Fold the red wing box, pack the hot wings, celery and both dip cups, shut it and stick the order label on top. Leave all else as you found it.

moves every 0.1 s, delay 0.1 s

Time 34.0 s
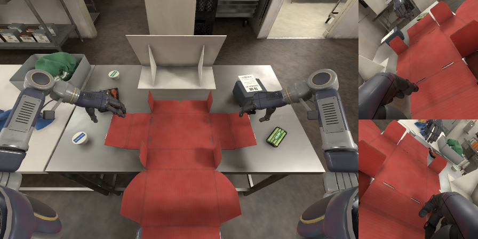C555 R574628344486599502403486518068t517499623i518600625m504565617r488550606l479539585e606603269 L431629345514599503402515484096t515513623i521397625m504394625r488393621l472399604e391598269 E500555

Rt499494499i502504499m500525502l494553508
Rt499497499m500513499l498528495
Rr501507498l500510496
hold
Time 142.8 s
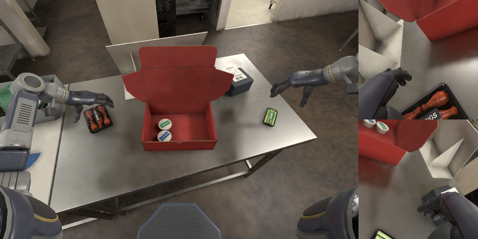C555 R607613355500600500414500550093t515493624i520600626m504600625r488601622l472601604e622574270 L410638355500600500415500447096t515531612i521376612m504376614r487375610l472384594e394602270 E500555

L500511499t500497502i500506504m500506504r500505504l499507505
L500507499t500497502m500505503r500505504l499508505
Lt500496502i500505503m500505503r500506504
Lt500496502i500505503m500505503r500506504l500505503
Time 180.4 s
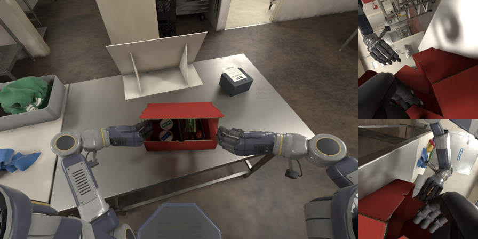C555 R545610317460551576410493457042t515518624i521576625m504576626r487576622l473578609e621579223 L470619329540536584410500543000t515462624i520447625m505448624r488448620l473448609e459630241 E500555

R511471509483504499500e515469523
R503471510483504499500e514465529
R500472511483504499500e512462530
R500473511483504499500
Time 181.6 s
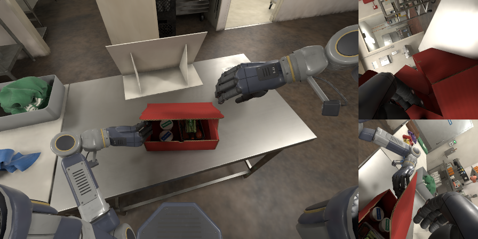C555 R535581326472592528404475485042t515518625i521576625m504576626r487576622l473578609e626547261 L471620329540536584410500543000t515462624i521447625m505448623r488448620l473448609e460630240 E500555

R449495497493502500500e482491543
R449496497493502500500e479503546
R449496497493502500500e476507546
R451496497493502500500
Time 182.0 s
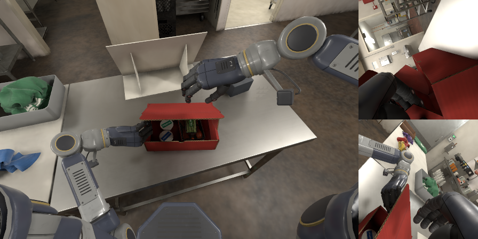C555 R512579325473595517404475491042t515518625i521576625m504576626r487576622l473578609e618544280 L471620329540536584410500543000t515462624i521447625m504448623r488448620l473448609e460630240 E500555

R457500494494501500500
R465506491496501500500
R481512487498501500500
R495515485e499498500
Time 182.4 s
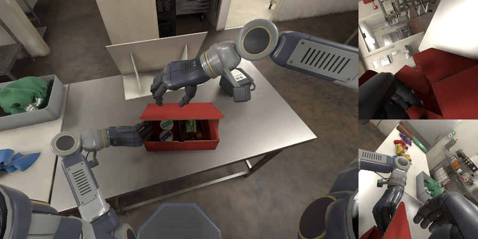C555 R495582321475596510403475495042t515518625i521576625m504576626r487576622l473578609e606541296 L471620329540536584410500543000t515462624i521447625m504448623r488448620l473448609e460630240 E500555

R500509490e503499497
Re501501499
R500500499
hold
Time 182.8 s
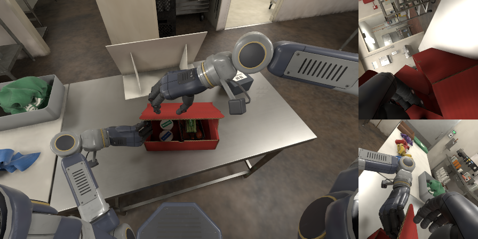C555 R494584319474596510403475495042t515518625i521576625m504576626r487576622l473578609e606540296 L471619329540536584410500543000t515462624i521447625m504448623r488448620l473448609e460630240 E500555

R500500499
hold
hold
R500501500
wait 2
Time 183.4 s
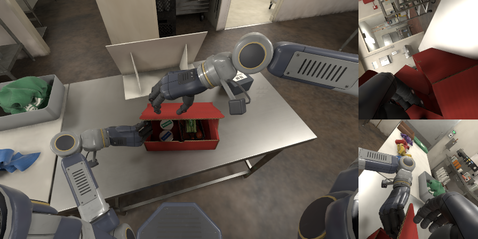C555 R494584319474596510403475495042t515518625i521576625m504576626r487576622l473578609e606540295 L471619329540536584410500543000t515462624i521447625m504448623r488448620l473448609e460630240 E500555

hold
Lt503494498i499505498m500502499
Lt499500500i500501500m500501500l500501500
Lt500502500i500498500m500498500r500498500l500498500
L500500499t501503500i500497500m500497500r500497500
Lt501503500i500496500m500496500r500495500l500496500
Lt501508500i500490500m500491501r500491500l500490500
Lt500516500i500483500m500486501r500482501l499481500
Lt500523500i500480500m500475501r500478501l499476500
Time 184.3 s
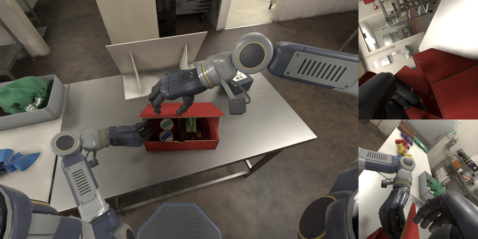C555 R494584319474596510403475495042t515518625i521576625m504576626r487576622l473578609e606540295 L471620329541536584410500544010t515467624i521442625m504443624r488443620l473443609e459630240 E500555

Rt500499499 Lt499526500i500473500m500473501r500474501l498475500
Lt500526501i500472500m500471501r500472500l499476497
Lt500521500i500478500m500476500r500476501l501481495
Lt500515499m500483500r500483500l501487495
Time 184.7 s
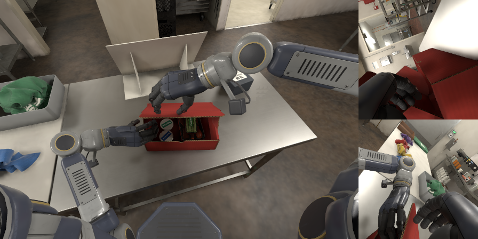C555 R494584319474596510403475495043t515518624i521576625m504576626r487576622l473578609e606540295 L471619329541536584410500544069t515496625i521411626m504413626r488412622l471412609e459630240 E500555

Li500495500l500491496
Rt500500501 Li500496499
hold
hold
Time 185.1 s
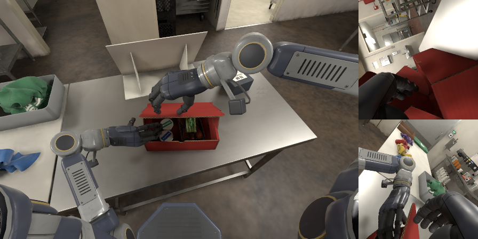C555 R494584319474596510403475495043t515518624i521576625m504576626r487576622l473578609e606540295 L471619329541536584410500544096t515510624i521398625m504396626r488396622l472397603e459630240 E500555

Li500497499
hold
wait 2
L500499492
L500499480e525494496
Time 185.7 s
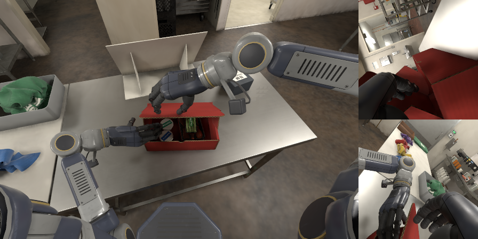C555 R494584319474596510403475495043t515518625i521576625m504576626r487576622l473578609e606540295 L471619328541536584410500544096t515511624i521398626m504396626r488396622l472397603e462630240 E500555

L498497471499499500500e528492492
L494494467498498500500e523492492
L483491473494496500500
L469486486489492499500
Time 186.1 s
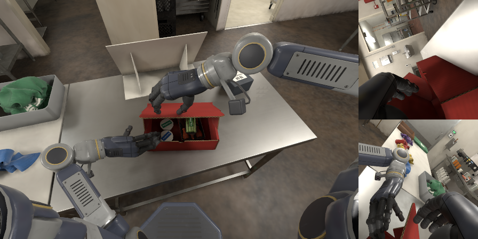C555 R494584319474596510403475495043t514518625i521576625m504576626r487576622l473578609e606541296 L468618316539538584409501541096t515511624i521398626m504396626r488396622l472397603e471627238 E500555

L462483496486490499500
Rt501500499 L465483501486489499500
L475486506486489499500
L487489512486489499500
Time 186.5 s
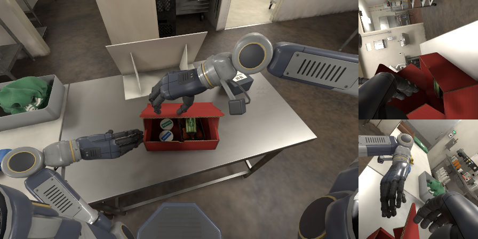C555 R494584319474596510403475495043t515518625i521576625m504576626r487576622l473578609e607541295 L455612314528552581404509528096t515511624i521398626m504396626r488396622l472397603e456630241 E500555

L496492516487488499500
Rt500500501 L500493518487488499500
L500494518487489499500
L500494518487489499500
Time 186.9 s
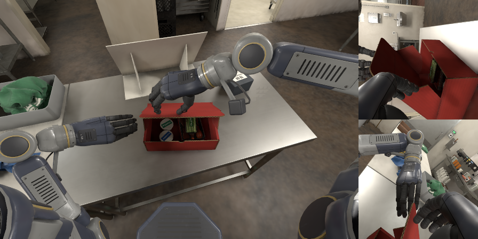C555 R494584319474596510403475495042t515518624i521576625m504576626r487576622l473578609e606541295 L451609322514571569401514506096t515511624i521398626m504396626r488396622l472397603e434630246 E500555

Rt500499500 L501494519487488499500
L501494519487488499500e464486521
L501494519487489498500
L500494519487489498500
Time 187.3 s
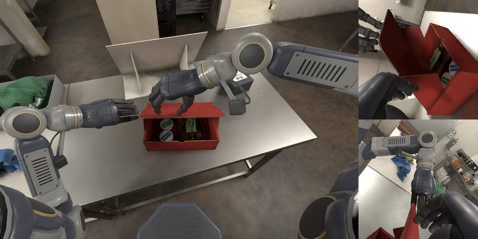C555 R494584319474596510403475495043t515518624i521576625m504576626r487576622l473578609e607541295 L451607329505582557402514488096t515511624i521398626m504396626r488396622l472397603e422626253 E500555

L500494519487488499500
L500494519487488499500
R502505494500499500500t501500500 L502495519487489499500
R506515485500496500500 L505496519487489499500
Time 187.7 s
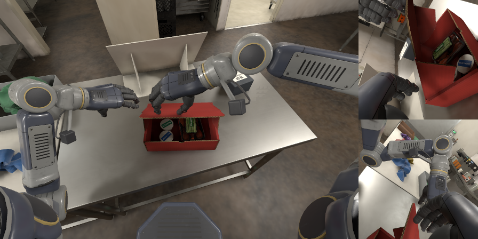C555 R495585319474596510403475495043t514518624i521576625m504576626r487576622l473578609e607541295 L450605339497593536407510465096t515511624i521398626m504396626r488396622l472397603e409615269 E500555

R507522480500493500500e507519497 L510498519487488499500
R504523479500491500500e504521500 L516501518487489499500
R502527479499489501500e502528502 L521504517486489500500
R502536478499487502500e501534502 L525507517486489500500
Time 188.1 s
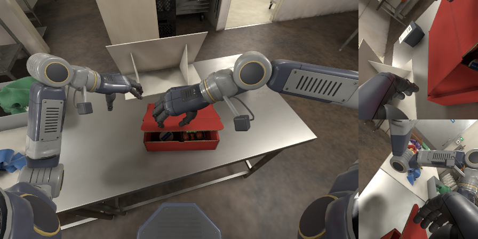C555 R496593312474596508404475486042t514519624i521576625m504576626r487576622l473578609e609547294 L455605346494598517413504450096t515511624i521398626m504396626r488396622l472397603e408609280 E500555

R502541479500486502500t502499500e499536501 L528509518487489500500
R502542482500486501500 L530509517487489500500
R502537487500487500500 L531509517487489500500
R502530491499488501500 L530509517487489500500
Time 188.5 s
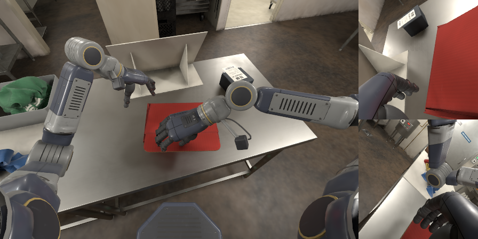C555 R497612302470595500411472464042t515518624i521576625m504576626r487576622l473578609e608567295 L468609354493599490425489435096t515511624i521398626m504396626r488396622l472397603e416601296 E500555

R502519495499491501500 L530511515487490499500
R501508497t502499501 L532515512489491499500
L532519506493493499500
L529523498499496499500e512507499
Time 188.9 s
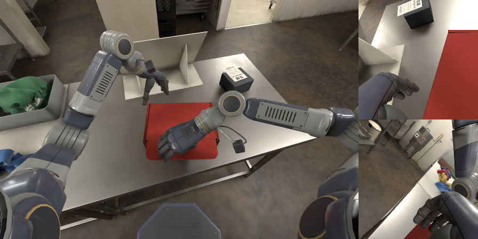C555 R497619300469595496416471455043t515518624i521576625m504576626r487576622l473578609e607572294 L483615359497596471435476428096t515511624i521398626m504396626r488396622l472397603e426598303 E500555

R500504499500499500500e499500501 L521525493502499498500
R500514497500497500500t501499500e497506501 L511524492502500498500
R500519497500496500500 L504517494502500499500
R500518500500495500500 L501508497
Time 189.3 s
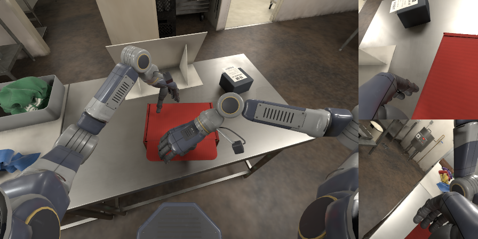C555 R498622300470595495417471453043t516518625i521576625m504576626r487576622l473578609e606573295 L490625358499596471436477427096t515511624i521398626m504396626r488396622l472397603e428602300 E500555

R500517502500494500500
R500516504500494500500t500499500 L499499499
R500513504500496500500
R499507502t500497500
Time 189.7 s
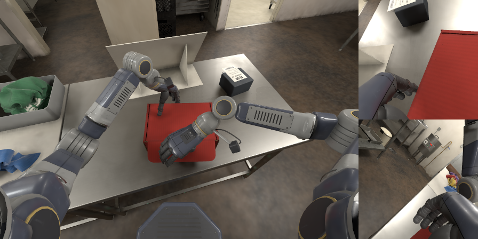C555 R498630301470595493421471446040t516520624i521576625m504576626r487576622l473578609e603579296 L491628357499596472436478427096t515511624i521398626m504396626r488396622l472397603e427604299 E500555

R498500495499497500500t499496500
R496495484498491501500t499495500e493497508
R495493477498490501500t498495500e494498507 L500498500497500502500
R497494475e499500501 L501495502491502507500
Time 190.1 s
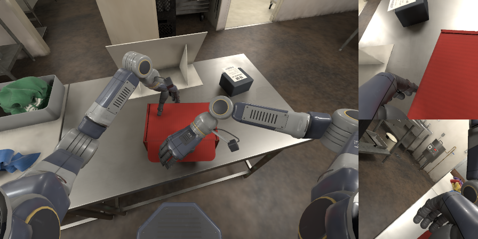C555 R497629297471595488426470439042t516518624i521576625m504576626r487576622l473578609e601578298 L491627357499596472436478427096t515511624i521398626m504396626r488396622l472397603e428603300 E500555

R499497480e502500498 L503492503487503511500
R500500490 L504492502486503511500
R499501497t500502501 L504493503486503511500
Rt500502500 L504493504487503511500
